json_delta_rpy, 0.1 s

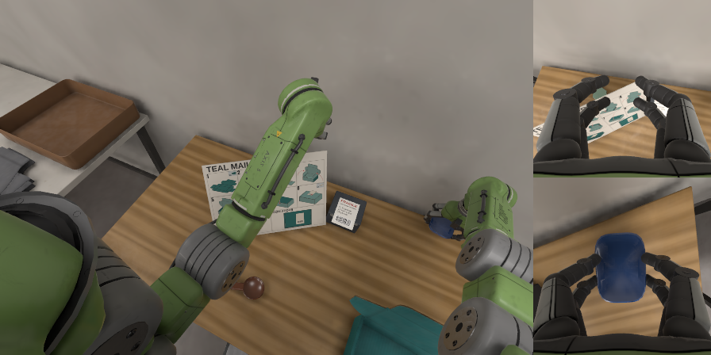R 656 -432 887, 18 -8 -98, -42 -91 0, 56, tips 18 -37 146, 18 35 146, -18 38 146, -18 -43 146. L 633 83 1208, 66 4 -75, 3 -100 -3, 36, tips 19 26 146, 18 -26 147, -18 -26 146, -18 26 147. Base. Camera 105 21 1674, 57 19 -80, 31 -95 0

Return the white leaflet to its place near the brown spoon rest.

{"right": {"position": {"x": 0.4, "y": 0.0, "z": -0.6}, "grip": 0.32}, "left": {"position": {"x": 0.4, "y": 4.7, "z": -3.4}, "rotation": {"roll": 0.4, "pitch": 1.5, "yaw": -2.0}, "grip": 0.29, "thumb": {"thumb_x": 0.0, "thumb_y": 1.0, "thumb_z": 0.0}, "ring": {"ring_x": 0.0, "ring_y": 1.2, "ring_z": -0.2}}}
